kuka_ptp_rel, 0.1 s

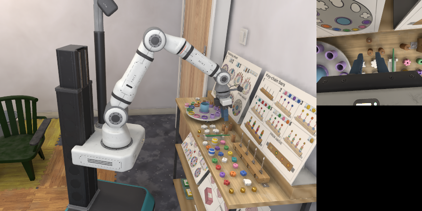R joints -16 20 102 2 44 -3, 612 173 81, 19 7 -98, 31 -95 -1, 30. Torso joints 290. Base. Camera 473 -1038 655, -16 90 -41, 98 18 2

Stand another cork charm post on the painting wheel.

PTP_REL {A1 0.07, A2 0.12, A3 -0.10, A4 0.03, A5 0.02, A6 -0.09}
